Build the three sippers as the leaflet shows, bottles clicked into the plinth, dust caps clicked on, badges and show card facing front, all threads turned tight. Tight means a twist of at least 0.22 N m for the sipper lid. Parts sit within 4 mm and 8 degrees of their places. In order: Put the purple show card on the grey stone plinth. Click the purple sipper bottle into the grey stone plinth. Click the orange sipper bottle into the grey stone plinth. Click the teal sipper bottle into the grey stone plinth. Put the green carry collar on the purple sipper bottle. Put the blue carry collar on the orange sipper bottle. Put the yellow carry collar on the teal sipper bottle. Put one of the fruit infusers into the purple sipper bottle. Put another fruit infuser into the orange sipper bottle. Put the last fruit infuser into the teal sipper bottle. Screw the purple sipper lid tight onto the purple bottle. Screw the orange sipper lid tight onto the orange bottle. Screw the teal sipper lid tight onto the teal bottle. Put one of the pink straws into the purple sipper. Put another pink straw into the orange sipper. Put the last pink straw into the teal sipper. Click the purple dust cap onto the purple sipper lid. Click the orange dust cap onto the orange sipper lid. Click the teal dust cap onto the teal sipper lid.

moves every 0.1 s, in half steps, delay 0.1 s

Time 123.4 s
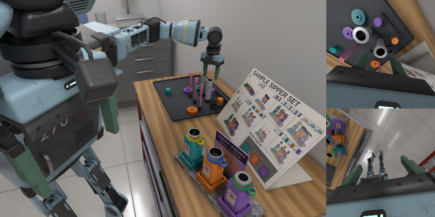C535 R473555298500600500453500412110e420537254 L560628500500600500572500431057e484567508

hold
hold
hold
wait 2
L500508500500508500500
L500516500500514500500
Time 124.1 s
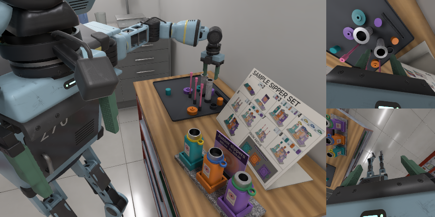C535 R473556298500600500453500412110e420537254 L560630500500600500569500428057e484567508

L500520500500512500500
L500518500500508500500
L500514500500506500500
L500508500
hold
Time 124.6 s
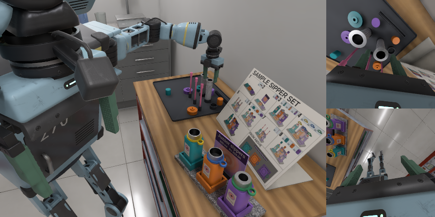C535 R473556298500600500453500412110e420537254 L560633500500600500565500424057e484568507

hold
L500500500500500500460
L500500500500500500460
L500500500500500500460
L500500500500498500460
L500500500500500500490
